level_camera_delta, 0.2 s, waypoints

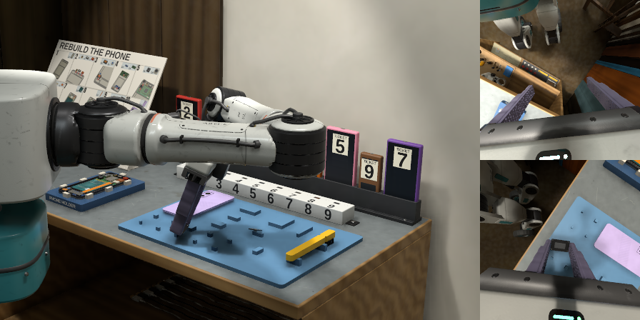R -107 596 1447, -34 94 8, 23 0 97, 44. L -620 458 1490, 0 100 0, -100 0 -3, 128. Camera 639, 0 31 95, 100 -1 0

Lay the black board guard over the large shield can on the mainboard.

R458480572499468491498 L500500501500500500500
